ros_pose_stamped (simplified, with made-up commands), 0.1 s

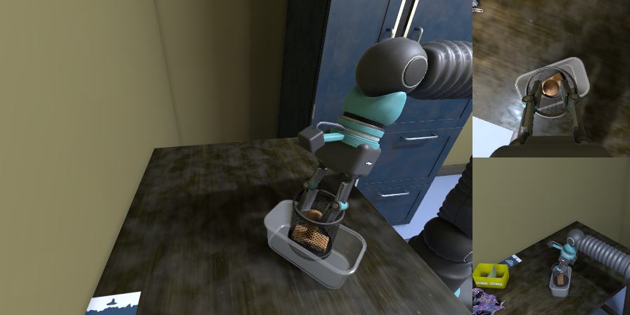R 556 93 119, 35 15 -92, 40 -92 0, 34. Camera 715 346 394, -9 -85 -52, -99 12 -3
pose: {position: {x: 0.5565, y: 0.0933, z: 0.1194}, orientation: {x: -0.960, y: -0.200, z: -0.190, w: 0.041}}
gripper: {position: 0.0335}

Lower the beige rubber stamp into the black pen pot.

pose: {position: {x: 0.5548, y: 0.0924, z: 0.1383}, orientation: {x: -0.959, y: -0.200, z: -0.194, w: 0.042}}
